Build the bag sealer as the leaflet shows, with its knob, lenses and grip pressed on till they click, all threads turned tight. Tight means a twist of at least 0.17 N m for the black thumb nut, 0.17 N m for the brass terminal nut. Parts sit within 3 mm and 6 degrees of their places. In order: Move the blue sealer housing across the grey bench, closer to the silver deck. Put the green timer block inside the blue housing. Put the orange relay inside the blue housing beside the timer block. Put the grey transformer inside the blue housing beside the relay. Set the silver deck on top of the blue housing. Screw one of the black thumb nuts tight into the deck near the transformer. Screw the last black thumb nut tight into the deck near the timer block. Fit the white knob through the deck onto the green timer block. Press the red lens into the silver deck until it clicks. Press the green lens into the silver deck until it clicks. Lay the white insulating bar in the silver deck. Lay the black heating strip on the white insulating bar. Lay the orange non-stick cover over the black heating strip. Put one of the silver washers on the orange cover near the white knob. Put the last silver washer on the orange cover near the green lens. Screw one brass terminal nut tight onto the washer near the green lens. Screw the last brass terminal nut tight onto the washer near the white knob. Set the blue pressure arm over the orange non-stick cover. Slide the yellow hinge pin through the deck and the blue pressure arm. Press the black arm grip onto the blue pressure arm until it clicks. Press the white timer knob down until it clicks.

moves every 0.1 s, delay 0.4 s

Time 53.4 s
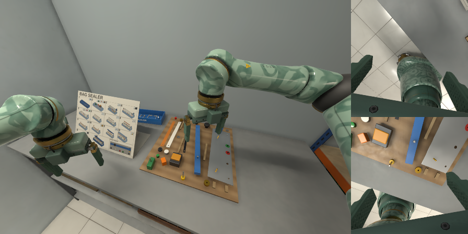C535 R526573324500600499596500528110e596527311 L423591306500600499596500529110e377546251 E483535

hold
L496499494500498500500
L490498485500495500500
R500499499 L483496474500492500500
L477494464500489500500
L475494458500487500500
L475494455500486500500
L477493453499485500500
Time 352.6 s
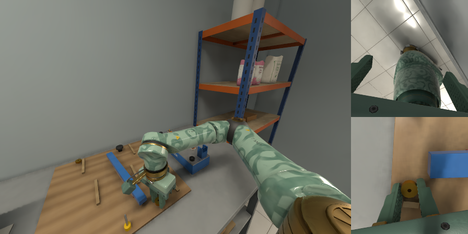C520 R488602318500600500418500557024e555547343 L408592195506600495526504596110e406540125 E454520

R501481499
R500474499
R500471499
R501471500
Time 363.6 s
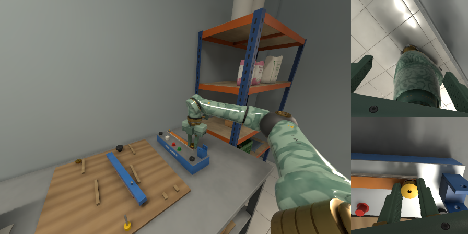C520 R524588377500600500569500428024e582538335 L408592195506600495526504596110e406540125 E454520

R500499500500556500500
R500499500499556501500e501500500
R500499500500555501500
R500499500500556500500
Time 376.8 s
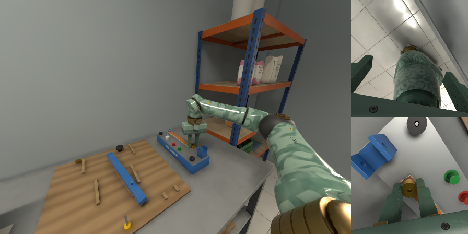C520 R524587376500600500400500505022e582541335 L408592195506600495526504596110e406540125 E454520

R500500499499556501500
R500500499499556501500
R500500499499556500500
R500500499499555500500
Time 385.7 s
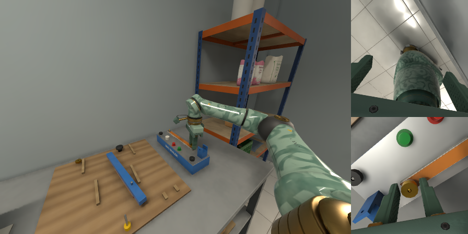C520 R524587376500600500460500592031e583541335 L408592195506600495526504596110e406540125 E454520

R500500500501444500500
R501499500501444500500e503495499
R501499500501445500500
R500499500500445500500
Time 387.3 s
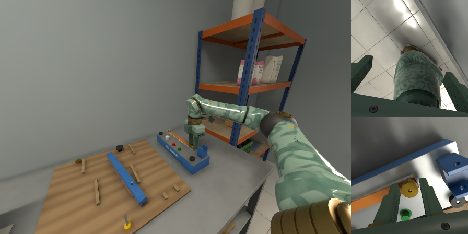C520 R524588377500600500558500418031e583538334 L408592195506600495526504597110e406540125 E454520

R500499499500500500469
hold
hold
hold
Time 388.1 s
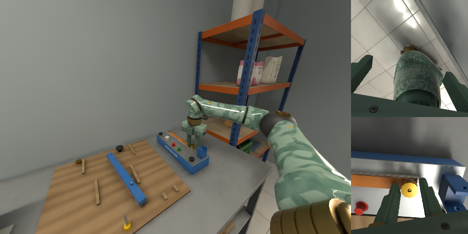C520 R524588377499600500579500439023e583538335 L408593195506600495526504596110e406540125 E454520

R500499500500550500500
R500499499499554500500
R500499500499555500500
R500499500499556501500
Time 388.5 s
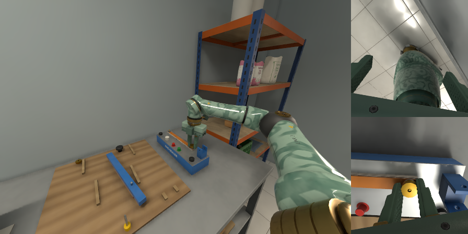C520 R524588377500600500569500428023e582539335 L408593195506600495526504596110e406540125 E454520

R500499500500556501500
R500499500500555501500e500499500 Le501500500
R500499500500555501500
R500499500499555501500
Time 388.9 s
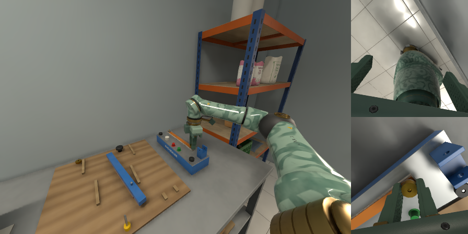C520 R524588377500600500495500400023e582540335 L408593195506600495526504597110e406540125 E454520

R500499500499556501500
R500499500500556501500
R500499500500556501500
R500499500499555501500
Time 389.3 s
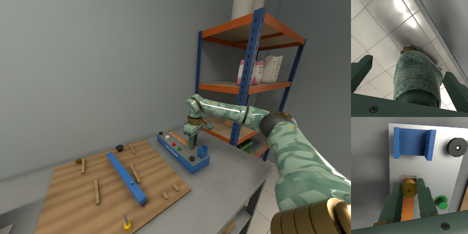C520 R525587376500600500423500437022e583539334 L408591194506600495526504597110e407539125 E454520

R500499500499555501500
R500499500500556501500e501498500
R500499500500556500500
R500499500500555501500
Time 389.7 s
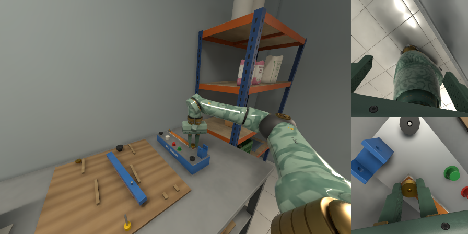C520 R525587376500600500401500515022e583541335 L408591194506600495526504597110e407539125 E454520

R500499500499556501500
R500499500499556501500
R501499500499556500500
R501500499499556500500
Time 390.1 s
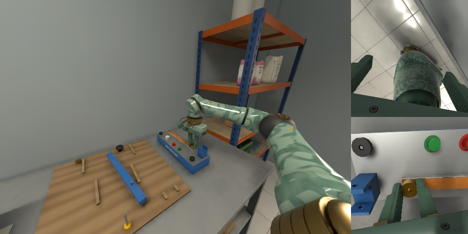C520 R524587376500600500445500583022e583541335 L408592195506600495526504596110e406539125 E454520

R500500499500544500500
R500500499500523500500
hold
hold
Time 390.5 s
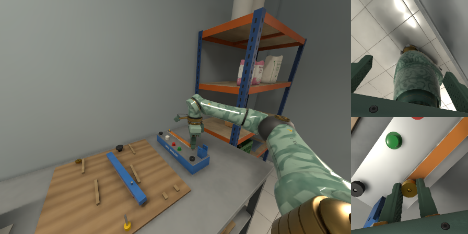C520 R524587376500600500523500597023e583542335 L408592195506600495526504596110e406539125 E454520

R500499499500522500500
R500499499499540500500
R500500499499530501500
R500500499500511501500
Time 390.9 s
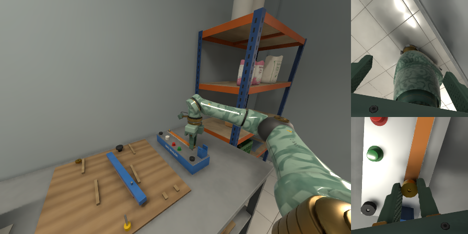C520 R524587376500600500551500586024e582543335 L408592195506600495526504596110e406539125 E454520

R500500499500502500500
hold
R500500499500499500510
hold
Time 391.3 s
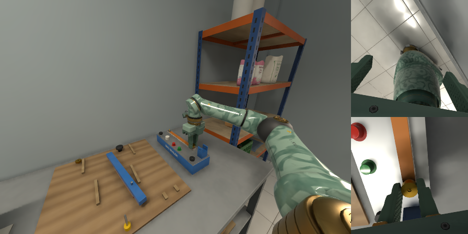C520 R524587376500600500580500560023e583543335 L408591195506600495526504596110e406539125 E454520

R501498500
R501491500
R500483500e498490501
R500475499e496489501
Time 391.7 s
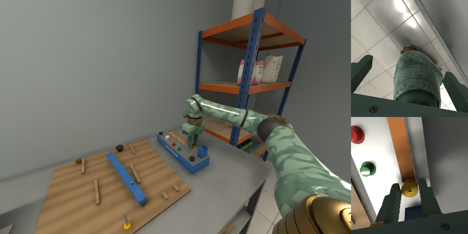C520 R524587376500600500580500560033e582543335 L408592195506600495526504596110e406539125 E454520

R501471499e495490502
R501477499
R500484499
R500491500
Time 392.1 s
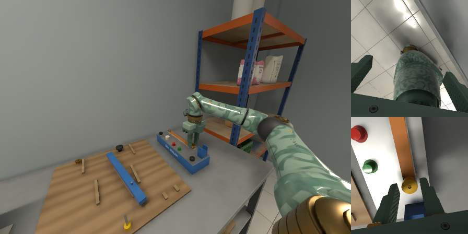C520 R524582376500600500580500560033e582540335 L408591194506600495526504596110e406539125 E454520

hold
hold
hold
B501501503
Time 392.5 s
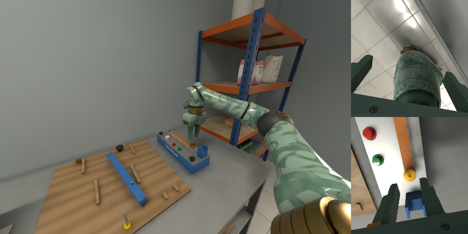C520 R524573376500600500580500560033e581538336 L408591194506600495526504596110e406539125 E454520

B504502514
B509505528
B514508542
B517510554
B519512563
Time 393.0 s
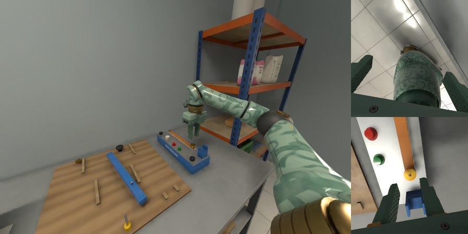C520 R524573376500600500580500560033e579538336 L408591194506600495526504597110e406539124 E454520

B521513569
B522514572
B522514572
B521513568
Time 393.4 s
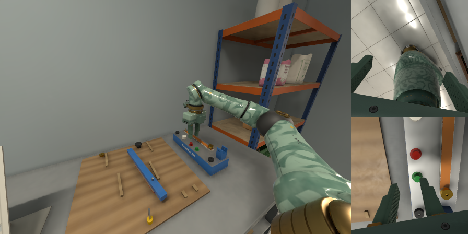C520 R524573376500600500580500560033e576538337 L408591194506600495526504596110e407539122 E454520

B519511561
B516509551
B512507539
B508505525
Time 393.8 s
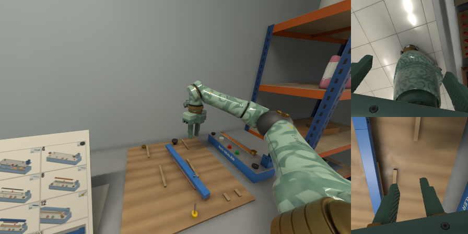C520 R524573376500600500580500560033e576538337 L408591194506600495526503597110e407539122 E454520

hold
hold
hold
hold
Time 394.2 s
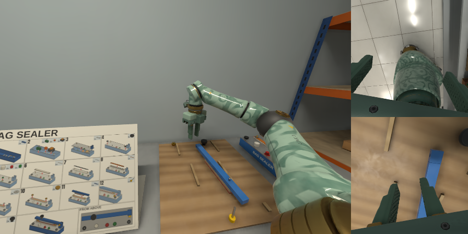C520 R525573376500600500580500560033e580538336 L408591195506600495526503597110e407539124 E454520

hold
hold
hold
R496502505500496500500
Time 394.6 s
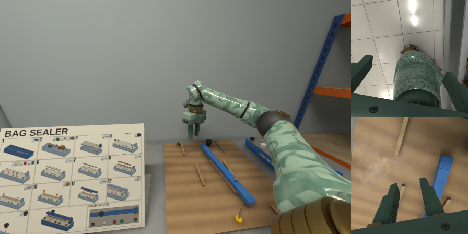C520 R524573376500600500580500560033e580538336 L408591194506600495526504597110e406539125 E454520

R491505512500492500500
R486509519500487500500
R483511524500483500503
R481511526501482500500
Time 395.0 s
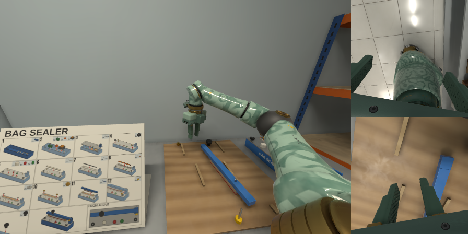C520 R524573376500600500579500561033e580538336 L408591194506600495526504596110e406539125 E454520

R481512526501481500503
R482512526501481500500
R482511525501481500500
R483513524501482500500
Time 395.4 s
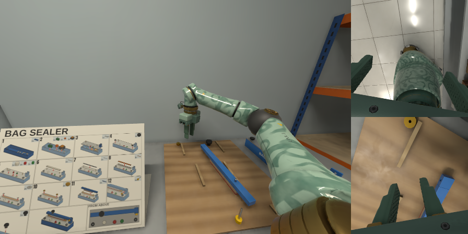C520 R518577386500600499565500576036e569537340 L408591194506600495526504596110e406539125 E454520

R484516522501484500500
R489520515501490500500
R494521508
R499513504
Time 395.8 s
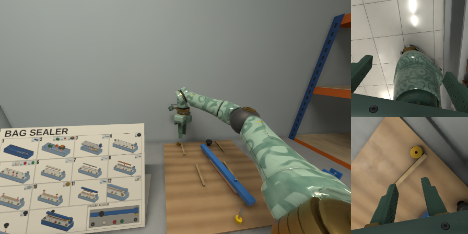C520 R510583397500600500541500591037e554537343 L408591194506600495526504596110e406539125 E454520

R500504501500500501500
hold
hold
R501507500
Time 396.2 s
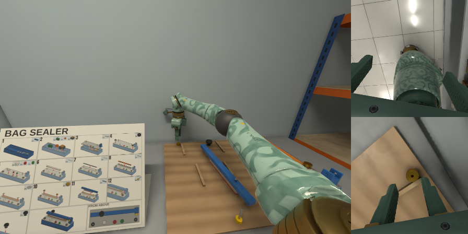C520 R506591403501600500530500595037e547540343 L408591194506600495526504596110e406539125 E454520

R502515500
R503519501
R503519501
R501515500
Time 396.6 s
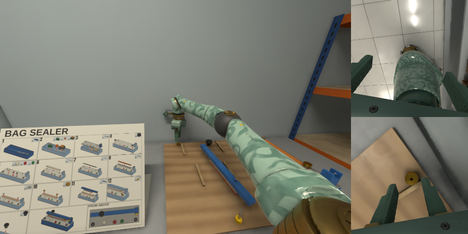C520 R506592403500600500530500595037e547541343 L408591194506600495526504597110e406539125 E454520

R500510500
R500505499
hold
hold
